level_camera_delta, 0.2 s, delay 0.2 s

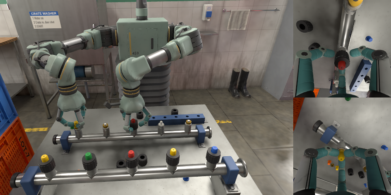R -277 444 577, 0 100 0, 98 0 21, 14, tips 0 -17 133, 12 7 133, -14 7 133. L -59 461 587, 0 100 0, -68 0 73, 41, tips 0 29 133, 24 -15 132, -25 -14 133. Base. Camera 549, -1 49 87, 100 1 0

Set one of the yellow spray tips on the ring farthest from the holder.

R500501500500500500486t500508495i489494492m510494492 L500500500500369500500t500500500i500500500m500500500
